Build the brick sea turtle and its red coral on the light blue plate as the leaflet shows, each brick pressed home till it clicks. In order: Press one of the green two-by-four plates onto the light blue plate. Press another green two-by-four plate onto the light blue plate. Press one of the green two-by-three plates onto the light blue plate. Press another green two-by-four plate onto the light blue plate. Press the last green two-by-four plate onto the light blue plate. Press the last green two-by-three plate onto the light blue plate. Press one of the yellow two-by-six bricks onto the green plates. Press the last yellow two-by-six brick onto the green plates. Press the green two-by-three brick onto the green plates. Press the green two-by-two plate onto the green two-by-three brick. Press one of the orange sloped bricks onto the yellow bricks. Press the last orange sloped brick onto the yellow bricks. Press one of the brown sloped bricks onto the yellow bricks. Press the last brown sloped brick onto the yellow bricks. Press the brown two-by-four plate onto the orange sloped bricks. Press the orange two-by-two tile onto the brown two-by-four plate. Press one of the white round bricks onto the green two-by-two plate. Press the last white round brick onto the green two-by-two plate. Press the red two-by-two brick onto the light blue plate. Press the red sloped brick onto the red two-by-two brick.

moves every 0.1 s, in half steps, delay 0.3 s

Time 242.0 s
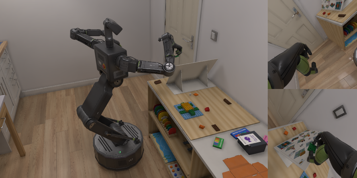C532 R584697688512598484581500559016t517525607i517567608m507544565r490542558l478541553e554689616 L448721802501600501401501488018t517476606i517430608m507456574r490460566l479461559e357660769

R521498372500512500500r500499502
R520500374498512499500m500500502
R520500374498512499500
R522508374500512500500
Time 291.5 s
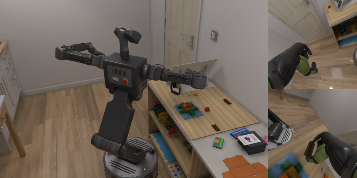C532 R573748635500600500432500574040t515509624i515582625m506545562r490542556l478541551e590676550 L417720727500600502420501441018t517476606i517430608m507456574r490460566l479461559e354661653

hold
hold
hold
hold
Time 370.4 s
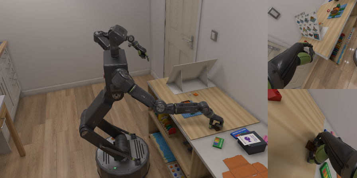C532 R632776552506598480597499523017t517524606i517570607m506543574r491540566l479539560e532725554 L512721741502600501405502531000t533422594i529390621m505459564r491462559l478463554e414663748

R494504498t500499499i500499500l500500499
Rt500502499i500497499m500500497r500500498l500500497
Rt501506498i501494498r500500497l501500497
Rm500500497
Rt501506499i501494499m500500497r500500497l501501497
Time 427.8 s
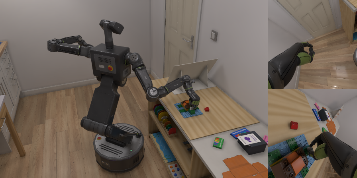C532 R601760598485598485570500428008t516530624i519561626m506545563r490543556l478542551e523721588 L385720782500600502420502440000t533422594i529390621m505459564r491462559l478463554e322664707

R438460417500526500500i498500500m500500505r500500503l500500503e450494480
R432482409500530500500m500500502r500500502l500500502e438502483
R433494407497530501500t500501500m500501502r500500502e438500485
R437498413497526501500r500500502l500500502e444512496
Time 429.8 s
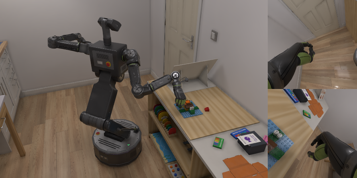C532 R568747591481598491540499408013t515527624i515567625m507544574r490540566l478539560e495722609 L378721808501600502420501440000t533422594i529390621m505459564r491462559l478463554e315663733

R503502497 B525525499
B515516499
hold
hold
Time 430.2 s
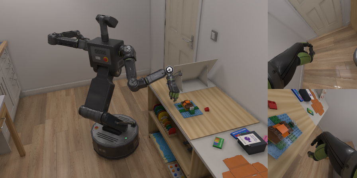C532 R562747610481598491540499408013t515527624i515567625m507544574r490540566l478539560e489723629 L372721828501600502420502440000t533422594i529390621m505459564r491462559l478463554e310663752

hold
hold
hold
hold
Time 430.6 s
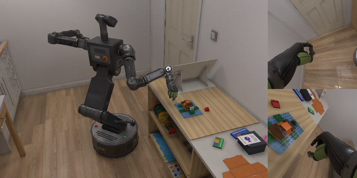C532 R562748611481598491540500408013t515527624i515567625m507544574r490540566l478539560e488723631 L372720828500600502420502440000t533422594i529390621m505459564r491462559l478463554e309663754

hold
hold
hold
hold
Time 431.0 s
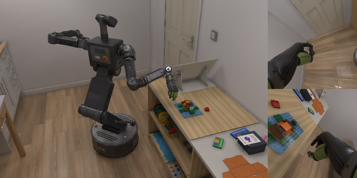C532 R562747612481598491540499408013t515527624i515567625m507544574r490540566l478539560e488723631 L372721829501600502420502440000t533422594i529390621m505459564r491462559l478463554e309663755

R508458503503494499500t500491500i500508500
R518418504509484499500t500489500i500510500
R534410512518462498500t500491500
R545428524527444495500
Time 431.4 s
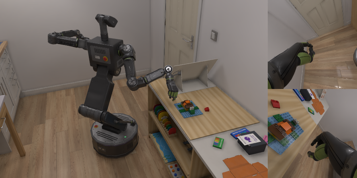C532 R562744611482598492541500409015t515526624i515568625m507544574r490540566l478539560e489722630 L372720829501600502420502440000t533422594i529390621m505459564r491462559l478463554e309663754

R537450551530434491500
R519466579527434488500
R496462596525436483500
R475450602524440479500
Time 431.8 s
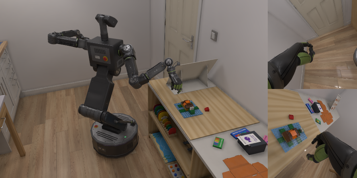C532 R570729617486599503572512431028t515517624i515577625m507544574r490540566l478539560e494717629 L372720829501600502420502440000t533422594i529390621m505459564r491462559l478463554e309663754

R462436597524444472500e482530515
R461424588526446469500e487522513
R467414584529448464500e488510504
R479414584530450462500e504510506
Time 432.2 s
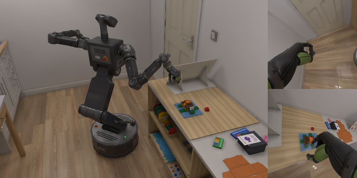C532 R567719638498599516596507472029t515517624i515577625m507544574r490540566l478539560e492723631 L372721829500600502420502440000t533422594i529390621m505459564r491462559l478463554e309663754

R495422589526454460500e530520519
R510434599522458461500
R526458608514466467500
R537486614503474472500
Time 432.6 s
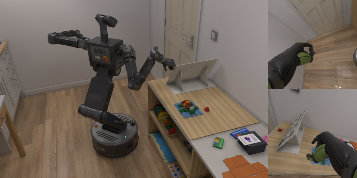C532 R562701657515592537598481508029t515517624i515577625m507544574r490540566l478539560e494726634 L371721829501600502420502440000t533422594i529390621m505459564r491462559l478463554e309663754

R542512616495484479500
R542532616487490487500
R542546612484494492500
R541556607482496496500
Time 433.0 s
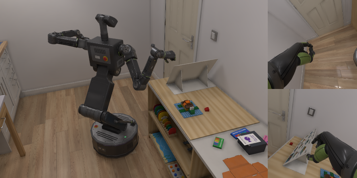C532 R569696681526586544588460526029t515517624i515577625m507544574r490540566l478539560e503731640 L372721829501600502420502440000t533422594i529390621m505459564r491462559l478463554e309663754

R540562605481498500500e538502519
R541566603479500499500e548496521
R543570602479500499500
R544572600478498501500
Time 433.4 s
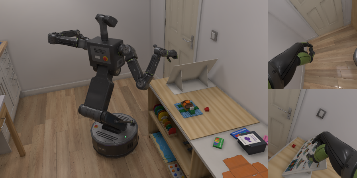C532 R578707703527590534585461535029t515517624i515577625m507544574r490540566l478539560e510731643 L372721829501600502420502440000t533422594i529390621m505459564r491462559l478463554e309663754

R544572598480498502500
R547574597480498502500
R550578594480498502500
R552578588480496502500e577446539
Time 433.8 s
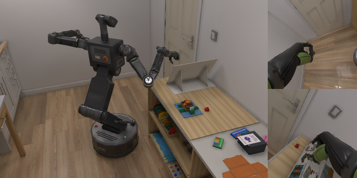C532 R587722724526594520585468542029t515517624i515577625m507544574r490540566l478539560e523726648 L372720829501600502420502440000t533422594i529390621m505459564r491462559l478463554e309663754

R552574577481496500500
R552570564484498499500
R551562547481502500500
R554550523472510503500e545484566
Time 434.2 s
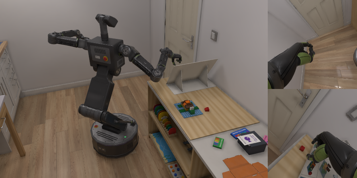C532 R597738742524597507584475549029t515517624i515577625m507544574r490540566l478539560e540715656 L372720829501600502420502440000t533422594i529390621m505459564r491462559l478463554e309663754

R557542507467516503500e528522579
R554542504465516505500e512548589
R549556498462518506500e506548593
R545568492465518505500
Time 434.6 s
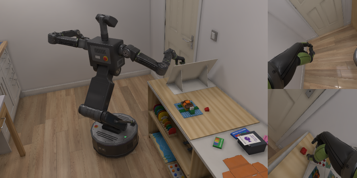C532 R608749747522597488587486548029t515517624i515577625m507544574r490540566l478539560e549713670 L372721829500600502420502440000t533422594i529390621m505459564r491462559l478463554e309663754

R528564493476512502500
R510548497
R501528498
hold
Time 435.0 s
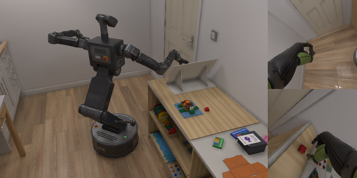C532 R617761746516592463592500539029t515517624i515577625m507544574r490540566l478539560e550721687 L372721829500600502420501440000t533422594i529390621m505459564r491462559l478463554e309663754

hold
hold
hold
hold
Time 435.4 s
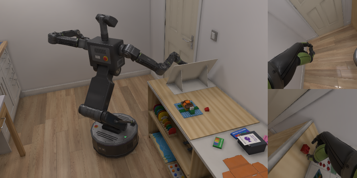C532 R617765746516591463592500539029t515517624i515577625m507544574r490540566l478539560e549722688 L372721829501600502420502440000t533422594i529390621m505459564r491462559l478463554e309663754

R499498497
hold
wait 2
R495512496
R491524495500498500500
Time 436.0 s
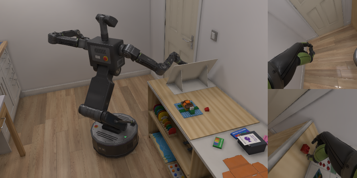C532 R617765746516591463592500539029t515517624i515577625m507544574r490540566l478539560e549722687 L372721829501600502420502440000t533422594i529390621m505459564r491462559l478463554e309663754

R492526497
R496520499
hold
hold
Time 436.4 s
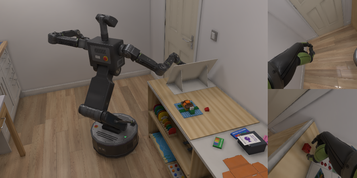C532 R616768745516591463592500540029t515517624i515577625m507544574r490540566l478539560e548723686 L372721829501600502420502440000t533422594i529390621m505459564r491462559l478463554e309663754

hold
Rt500506500i500495500
hold
Rt500506500i500495500
Rt500504500i500495500
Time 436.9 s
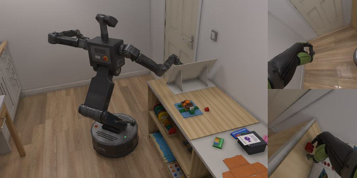C532 R616770745516591463592500540028t515517624i515577625m507544574r490540566l478539560e548724686 L372721829501600502420502440000t533422594i529390621m505459564r491462559l478463554e309663754

Rt500504500i500495500
Ri500495500
Rt500504500i500497500
Rt501505499i501494499m500500499l501500499
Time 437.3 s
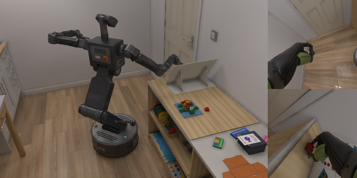C532 R616770745516591463592500540018t515524624i515570625m507544574r490540566l478539560e548724686 L372721829501600502420502440000t533422594i529390621m505459564r491462559l478463554e309663754

Rt501512497i502487497m500500497r500500497l501500497
Rt502518495i503481494
Ri502482494m500500497r500500497
Rt501519495i502481494m500500497r500500497l501501497
Rm500500497
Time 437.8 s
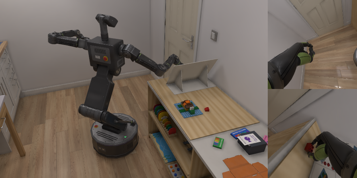C532 R616770745516591463592500540015t515526624i516568626m507544572r490540564l479539558e548724686 L372721829501600502420502440000t533422594i529390621m505459564r491462559l478463554e309663754

Rm500500497r500500497
Rm500500497r500500497l500500498
R500484500
R501458503m500500497r500501497l500500498
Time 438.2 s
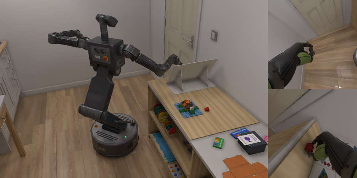C532 R616770745516591463592500540015t515526624i515567625m507544568r490540561l479540555e548724686 L372721829501600502420502440000t533422594i529390621m505459564r491462559l478463554e309663754

R501424503
R500398500
R500384500m500501498r499501499l500501499
R502382501
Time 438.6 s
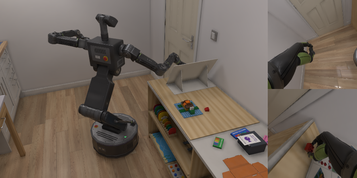C532 R616762745516591463592500540015t515526624i515567625m507544565r490541558l479540553e549721686 L372721829500600502420501440000t533422594i529390621m505459564r491462559l478463554e309663754

R502380501
R499382502499502502500r500501499l500501499
R499380502
R502382501
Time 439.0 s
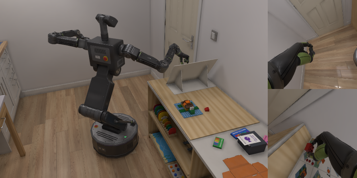C532 R616737745517591463592500540015t515526624i515567625m507545563r490541557l478541552e553713687 L372721829500600502420502440000t533422594i529390621m505459564r491462559l478463554e309663754

R502382501
R499382502
R499384502
R500388500
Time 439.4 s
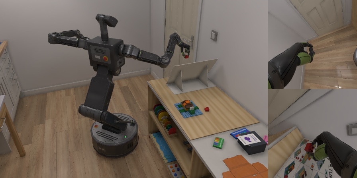C532 R616712745516591463592500540015t515526624i515567625m507545563r490542556l478541551e557705694 L372721829500600502420501440000t533422594i529390621m505459564r491462559l478463554e309663754

R500400500
R500418500
R500448500
R500476500
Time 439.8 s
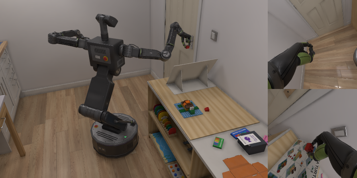C532 R616689745516591463592501540015t515526624i515567625m507545563r490542556l478541551e560694704 L372721829500600502420501440000t533422594i529390621m505459564r491462559l478463554e309663754

hold
hold
B499499500
B495494500
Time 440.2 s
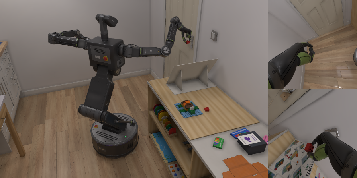C532 R616682745516591463592501540015t515526624i515567625m507545563r490542556l478541551e560689707 L372721829500600502420501440000t533422594i529390621m505459564r491462559l478463554e309663754

B486485500
B475475499
B467466499
B461460498
B458457499
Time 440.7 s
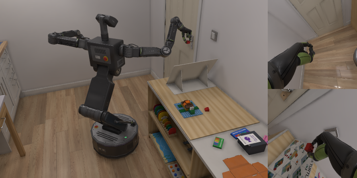C532 R617682742516591462592500540015t515526624i515567625m507545563r490542556l478541551e562690699 L373722825501600501420501440000t533422594i529390621m505459564r491462559l478463554e311663746

B458457499
B462460499
B468467499
B475475499
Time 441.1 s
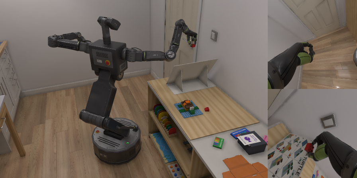C532 R625682715516591463592500539015t515526624i515567625m507545563r490542556l478541551e569690675 L381720800500600502420502440000t533422594i529390621m505459564r491462559l478463554e318663723

B485485499
B494494500
hold
hold
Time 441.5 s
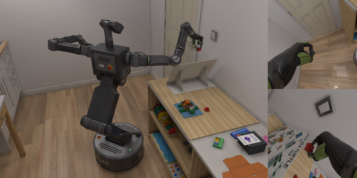C532 R630682696515592463592500539015t515526624i515567625m507545563r490542556l478541551e574690659 L386720782500600502419502441000t533422594i529390621m505459564r491462559l478463554e323663708

hold
hold
Rt503520494r500501500
hold
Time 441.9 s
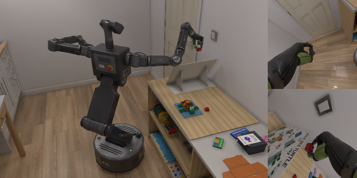C532 R629682698516591462592500539015t515526624i515567625m507545563r490542556l478541551e574690659 L386721783501600501420501441000t533422594i529390621m505459564r491462559l478463554e323663708

hold
hold
R500506470498506499500
R503514436496514501500
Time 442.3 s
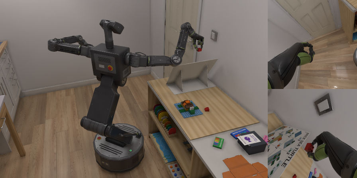C532 R630682696515591463592500539015t515526624i515567625m507545563r490543556l478541551e574690659 L386720782500600502420502441000t533422594i529390621m505459564r491462559l478463554e323663708

R514524403496522501500
R520530388496528501500
R504538383499540497500e491500397
R485546385504550495500t501519495e481478371
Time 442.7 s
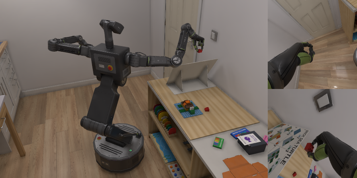C532 R630684688513591460595501533015t516526624i515567625m507545563r490543556l478541551e574692650 L386721782501600502420501441000t533422594i529390621m505459564r491462559l478463554e323663708

R474548385506556494500e467454362
R471546388510560495500
R470542390512562496500e446380388
R469542388512566496500
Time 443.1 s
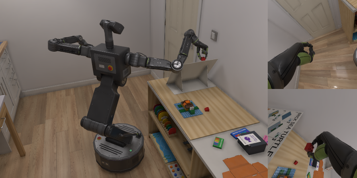C532 R630694663502591458600499502015t515526624i515567625m507545563r490543556l478541551e570688624 L386721782500600502419501441000t533422594i529390621m505459564r491462559l478463554e323663708

R468546379513572498500
R469550381513572500500
R474554385511572506500
R475558388509572511500
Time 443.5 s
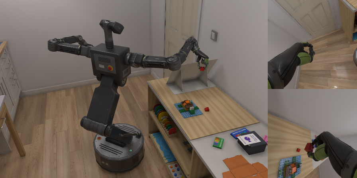C532 R623704639487594468590497456015t515526624i515567625m507545563r490543556l478541551e558666605 L386720782501600502420502441000t533422594i529390621m505459564r491462559l478463554e323663708

R473566393504564512500
R473574400501554511500
R476590418495540509500
R477604437492528506500
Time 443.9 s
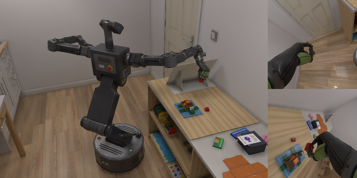C532 R616716615469594487555506416015t515526624i515567625m507545563r490543556l478541551e553662600 L386720782501600502420502441000t533422594i529390621m505459564r491462559l478463554e323663708

R485616459490520505500
R495620471490516503500
R513614486491508501500
R525600496493502502500
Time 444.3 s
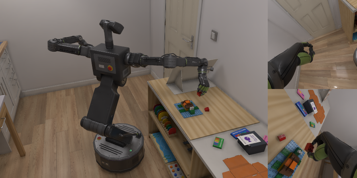C532 R610737598461592494529506404015t515526624i515567625m507545563r490543556l478541551e555666601 L386720782501600502420502441000t533422594i529390621m505459564r491462559l478463554e323663708

R525578502496500501500
R517550506
R507524505
R501506503
